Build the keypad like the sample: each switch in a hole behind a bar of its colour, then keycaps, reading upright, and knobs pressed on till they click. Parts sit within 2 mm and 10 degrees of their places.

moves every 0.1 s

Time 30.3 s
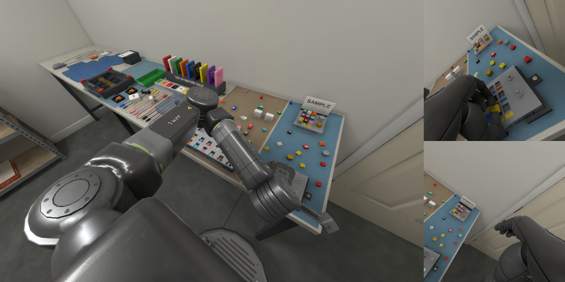C551 R581515281500600500561500579096t515488623i521606624m504606625r487607622l472604602e608513215 L547623294508599512442514420004t518467606i519441608m506456566r490458559l478460554e486571335 E537546

hold
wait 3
L497500500
hold
hold
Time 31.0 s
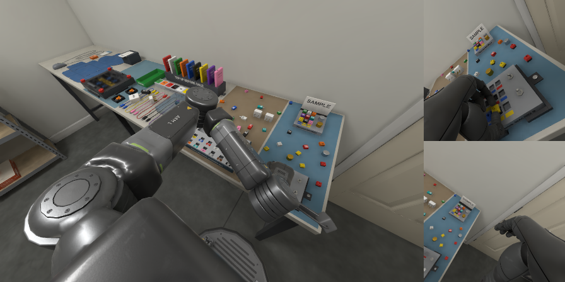C551 R581515281500600500561500579096t515488623i521606624m504606625r487607622l472604602e608513215 L546624294508599511442514420004t518467606i519441608m506456566r490458559l478460554e486571335 E537546

hold
L499499500500501500500
L499499500500502500500
L500500500
L500502500
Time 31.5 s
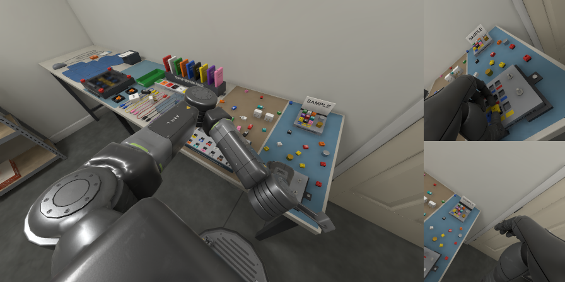C551 R581515282500600500561500579096t515488623i521606624m504606625r487607622l472604602e608513215 L546624294508599511441514421004t518467606i519441608m506456566r490458559l478460554e485571335 E537546

hold
L499502499
hold
hold
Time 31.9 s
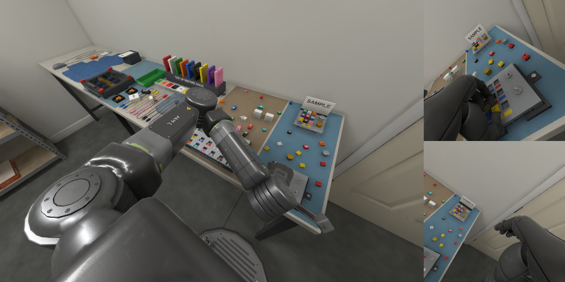C551 R581515282500600500561500579096t515488623i521606624m504606625r487607622l472604602e608513215 L546625294508599511440514421004t518467606i519441608m506456566r490458559l478460554e485571335 E537546

hold
hold
Ri499500500m500493500r500499500
Ri497500500m500467494r500480501l501492504
Ri495500500m501444473r501448487l503463506 L499499500
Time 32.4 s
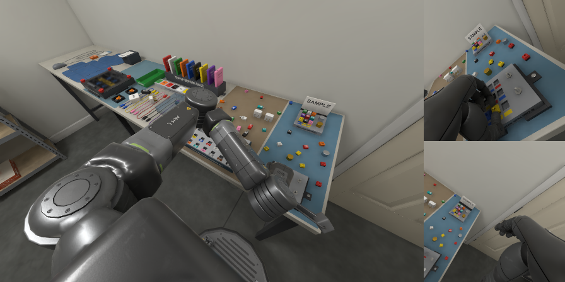C551 R581515282500600500561500579096t515488623i521606624m504602625r487606622l472604602e608513215 L546625294508599511440514421004t518467606i519441608m506456566r490458559l478460554e485571335 E537546

Ri495500500m502448456r502436457l507439486
Rm501470459r502456447l507444457
Rm501491477r502484459l505471452
Rm501497493r501498485l501495470
